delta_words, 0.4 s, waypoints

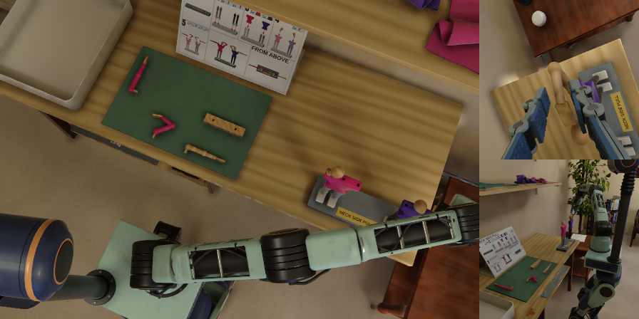R 528 1139 171, 33 93 18, -47 33 -82, 30. Base. Camera 1481, 0 96 27, 100 0 0

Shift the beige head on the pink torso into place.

R left 29 up 27 near 16 tipaway 12 cw 11 tipright 4
